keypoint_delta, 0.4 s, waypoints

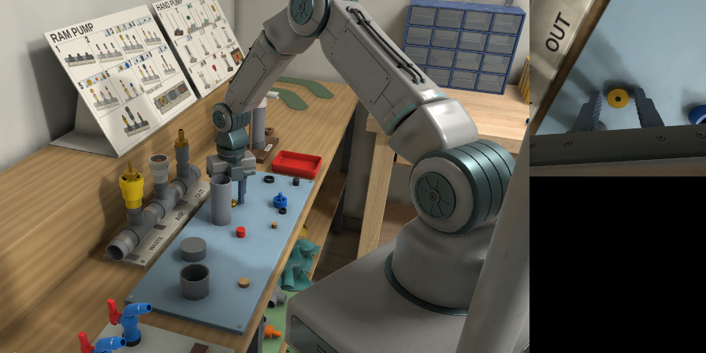R -61 626 1026, 0 100 0, 92 0 38, 42. Base. Camera 1433, 2 48 88, 100 -4 0

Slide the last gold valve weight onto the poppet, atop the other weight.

R500500500540501517461501485 B500500500
